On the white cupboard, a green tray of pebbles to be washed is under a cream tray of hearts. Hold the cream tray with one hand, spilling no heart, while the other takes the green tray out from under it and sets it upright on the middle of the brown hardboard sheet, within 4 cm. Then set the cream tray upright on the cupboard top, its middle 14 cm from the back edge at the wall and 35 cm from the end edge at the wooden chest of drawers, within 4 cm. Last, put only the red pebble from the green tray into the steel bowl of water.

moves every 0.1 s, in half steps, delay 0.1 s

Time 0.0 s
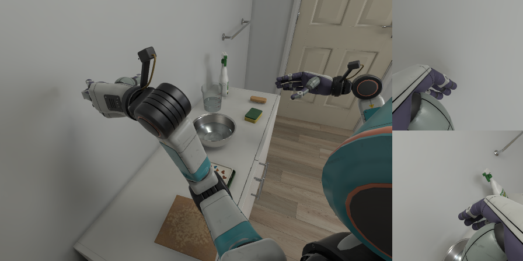C540 R572588409404525487486498599093t515490622i521603619m504605623r487605619l472601598e644641342 L448551362480517596598500520093t515510622i521397619m504395623r487394619l472398598e502623330

hold
R500500500 Lt500502500i500498499m500499500
Lt500509498i500490495m500494497r500497499l500499500
Lt498518493i500482489m500485491r500491495l499494496
L501498497t500522487i500479484m500479485r500480487l499489492
Lt502519485i500482484m500480484r500480485l498483485
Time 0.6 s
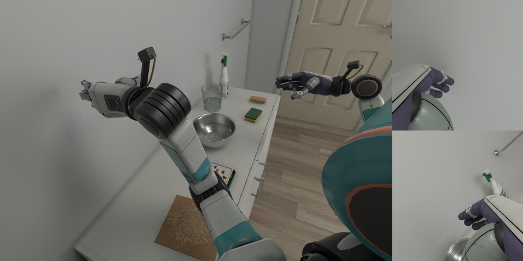C540 R572588409404526487486498599093t515490622i521603619m504605623r487605619l472601598e644641342 L448551362480517596598500520093t514522619i521384613m504385618r487389617l471395596e502623330

Lt500511489m500489490r500485487l498485484
Lt500505494m500493494r500494494
Lt499501497m500497497r500495495
Ll499497495
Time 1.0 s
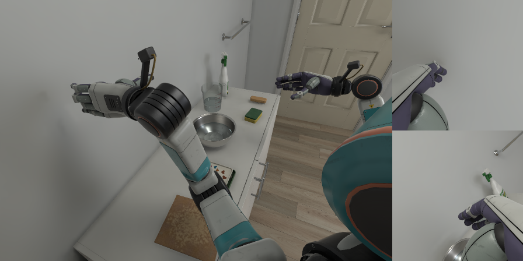C540 R572588409404526487486498599093t515490622i521603619m504605623r487605619l472601598e644641342 L448551362480517596598500520093t515537606i521370599m504369604r487371603l469379580e502623330

Rt500498500i500502499 Lr500497497
Rt500491498i500510495m500506497r500503499
Rt499482493i500517490m500511493r500507496l499506496
Rt500478487i500522484m500518487r500519487l498513490 Lt501501499
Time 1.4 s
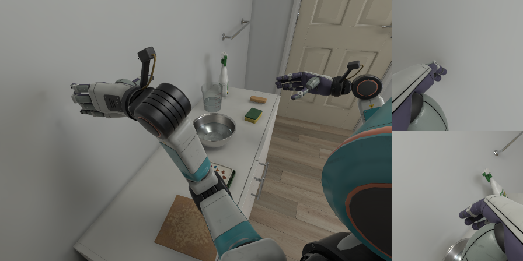C540 R572588409404526487486498599093t515485621i521609617m504608622r487607619l472602598e644641342 L448551362480517596598500520093t514536605i521369599m504368603r487368599l468376577e502623330

Rt501481485i500518485m500518486r500521485l497519482
Rt499490490m500512490r500517487l497517482
Rt500496495i500505494m500510492r500507493
Rt500498497m500506495r500505494
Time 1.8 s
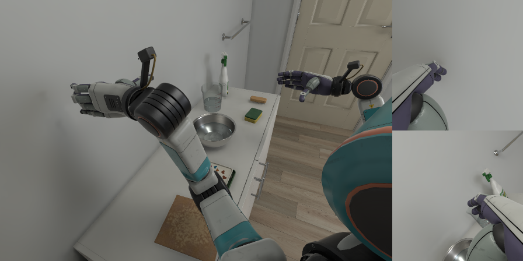C540 R572588409404526487486498599093t515464607i521630601m504627607r487629604l468621580e644641342 L448551362480517596598500520093t514536605i521369599m504368603r487368599l468376576e502623330

Rt501499499i500498501m500502499r500501498l501500500 Lt501500500i500501501l500501501
R499498498498498501500t500503501i500493506m500495505r500495504l502496505 L503502507499500503500t500496503i500505504m500504504r500504504l501503504e492508493
R500498500497494503500t500507505m500495505r500495505 L508504518498500505500t500492505i500508507m500507507r500507507l502505507e479518483
R499498498496490506500t500509508i500494506m500494505l501497505 L518508534494500511500t500491508i500510509m500510509r500510509l503507509e467530471
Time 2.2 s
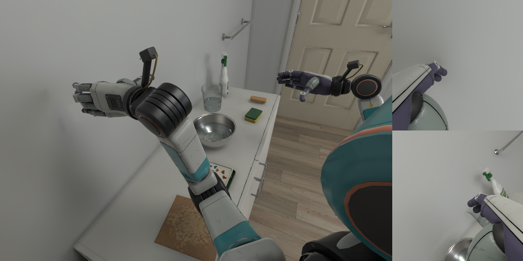C540 R572588409404525485485499599093t515464606i521627603m504628607r487628603l469621580e644641342 L449551363480518596598501520093t515535606i521372601m504370605r487369601l469378579e501624330

R500500500493486508500t500505503i500494504m500494504r500496504 L527512556493502519500t500491508i500508507m500508507r500508507l502505506e458536460
R500504504489480509500t500503502i500496503r500496504l501498502 L534518575491504524500t501491507i500504502m500503501r500506505l501505505e445536452
R502502505486474513500t500502502m500499500l501497504 L537520586489508529500t500500501i500502501m500502501r500502501l500501501e430524448
R502500504486472513500t500505503i500497501m500500499 L536520585489510534500t500498501i500503502m500503503r500503502l501503503e425512451
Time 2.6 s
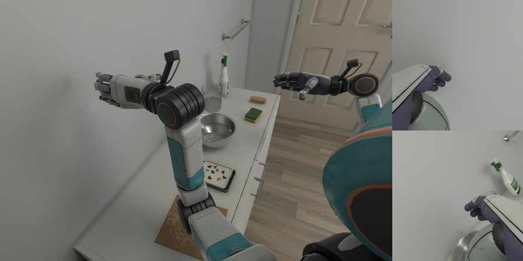C540 R572589409406517471472504596093t515471611i521620608m504622612r487623608l470618584e642640344 L455555376478520595597517518093t515524615i521381609m504378612r487379610l471384587e492631322

R499502503484474514500t500501502i500499500m500499501l500501500 L530518576491514533500t500492504i500505503m500504502e447508460
R499502503483474512500t500502500i500499501m500500501l500499501 L525516565493516532500t501479508i500511505m500507502e480512476
R498500501483472512500t500504501i500498501m500499501 L521514556493518532500t500503499i500500501m500501501e491514480
R498502501482472513500t500509504i500496503m500498501 L518514549494518531500t500504498i500498499
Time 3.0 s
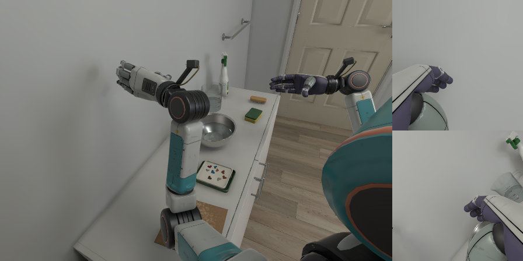C540 R572588409413503451452511587093t515474613i521619609m504622612r487622609l470617586e638638348 L461559393482522596591542507093t515512621i521388613m504384614r487381611l472387589e481633314

R496502502482474513500t500498500i500501499m500499500 L515512544494520531500t500497501i500501501m500502502
R498502501482474513500t500494499m500500501 L515514537494522531500t500504498i500499500m500499500
R499500503481474511500t500493498m500501500 L514516531496522530500t500505497i500498499
R499502503479476512500 L512516526495522528500m500498499
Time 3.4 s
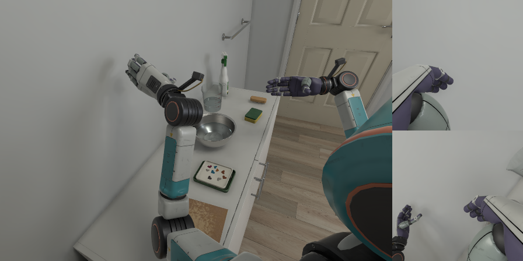C540 R572588409425487435434517573093t515474615i521619609m504621612r487622609l471616587e633636352 L465562402492524597578562491093t515517619i521386613m504383616r487381611l472387589e476634308

R498500501479476512500 L510516522494522529500
R498500501476476511500 L511520519493522527500e448484462
R498500501476478511500 L511522515493524527500e446478459
R498502501476480511500 L511524510492524526500e448474458
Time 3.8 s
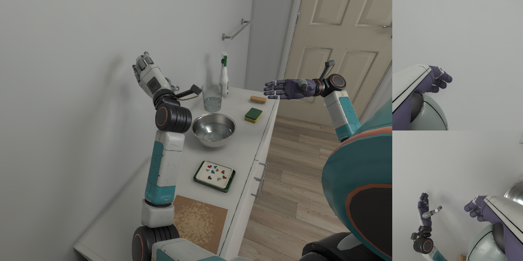C540 R572588409440469427420522556093t515472614i521619608m504622612r487622609l471616587e628634355 L468567407502528596560576476093t515523616i521383611m504382615r487381611l472387589e467632301

R497500499475480509500 L513524505490524526500
R497502499474480510500 L514528502488524527500
R499500498474480510500 L513530501487524525500
R499500498472482511500 L516532497487522524500
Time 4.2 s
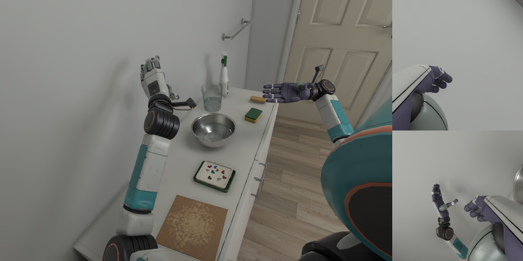C540 R573588409454450426411524539093t515472614i521619608m504622612r487622609l471616587e624633357 L471574409513537592538584461093t515523616i521383611m504382615r487381611l472387589e455625292

R501500497471484509500 L516534493485522524500
R499502498471484509500 L518540492482522523500
R497500497471484509500 L518542487482522523500
R497500497468486508500 L521544484479522522500
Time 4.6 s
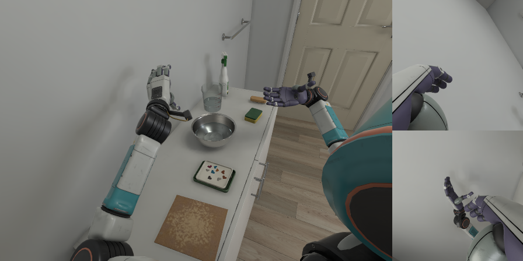C540 R573587409467432434405524522093t515472614i521619608m504622612r487622609l471616587e621635355 L476583407519551584515583447093t515523616i521383611m504382615r487381611l472387589e445614284

R498500496468488508500 L523548483478520523500
R500500496468490508500 L525552482477518521500
R500500496468492506500 L528556479477518521500
R500500496468494506500 L531558477475516522500
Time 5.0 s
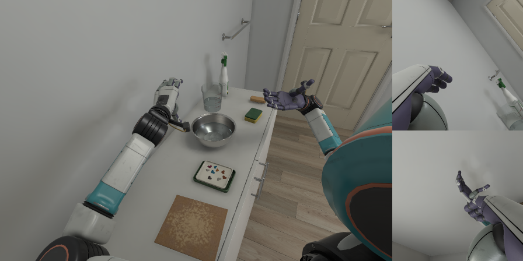C540 R573587409477416451403523507093t515472614i521619608m504622612r487622609l471616587e618640351 L481594403520567572492574433093t515523616i521383611m504382615r487381611l472387589e439601279

R500500496466494507500 L533560476472514521500
R500502496465494505500 L537564475472512521500e496472506
R499502494467496504500 L536568473472512521500e500484509
R499500494467498504500 L537570470472510521500e502494514
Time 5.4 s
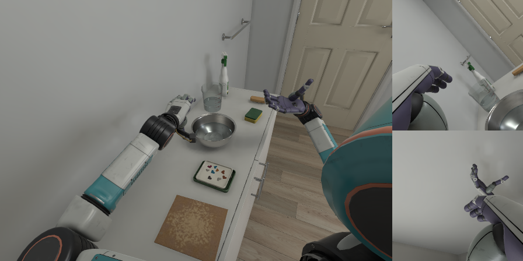C540 R573587409482405473402519498093t515472614i521619608m504622612r487622609l471616587e617647344 L488609397514582555474557422093t515523616i521383611m504382615r487381611l472387589e438593279

R498500495466498502500e498530457 L541572468471508522500
R498502495465500500500 L543574469471506522500
R499500492465500500500 L545576469471506522500
R496502491465500500500 L544582467471504522500
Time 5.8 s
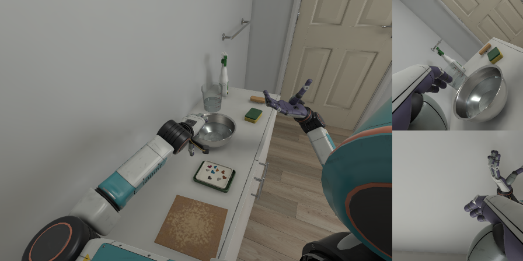C540 R572587409484401498402516492093t515472614i521619608m504622612r487622609l471616587e618653334 L496626390502594535462533414093t515523616i521383611m504382615r487381611l472387589e439593283

R497502493467502500500 L544582467471502524500
R497502493471502498500 L542578468475502522500
R498500495474502496500 L540566471478500519500
R498500495481502497500 L529550478484500514500
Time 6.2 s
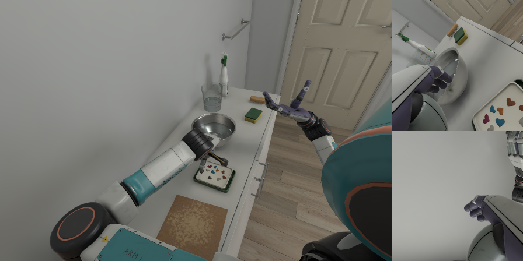C540 R572587408483404522402515490093t515472614i521619608m504622612r487622609l471616587e621658325 L505644382486598516456508410093t515523616i521383611m504382615r487381611l472387589e443597292

R498500495488502499500 L519532485489500509500
R498500496493500499500 L511516491494500507500
L504508498
R503500501 L503502501
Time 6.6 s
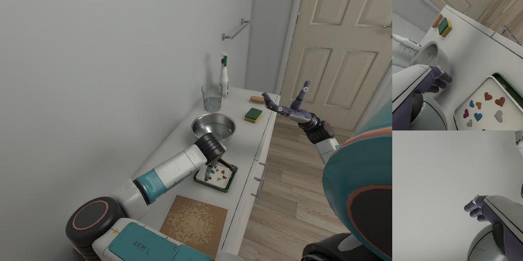C540 R571588408482407531402515489093t515472614i521619608m504622612r487622609l471616587e624659322 L508650379479597509457499410093t515523616i521383611m504382615r487381611l472387589e446600297

hold
hold
L500506500
L500516500
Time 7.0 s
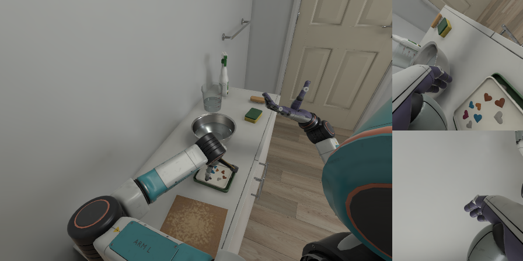C540 R571588408482406531402515489093t515472614i521619608m504622612r487622609l471616587e624659322 L508651379479597509456499410093t515523616i521383611m504382615r487381611l472387589e446600297

L501532502499502498500
L502542505e505514502
L503544503e506514504
L503538501
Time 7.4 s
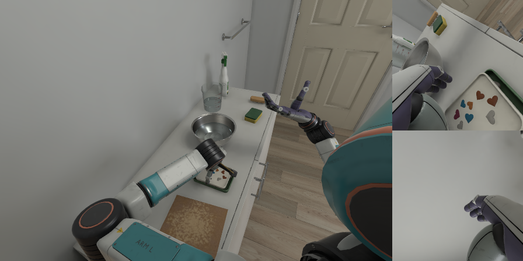C540 R571588408482406531402515489093t515472614i521619608m504622612r487622609l471616587e624659322 L509658380480598508456499410093t515523616i521383611m504382615r487381611l472387589e447602298

L500528500
L500520500
L501512497
L500504500
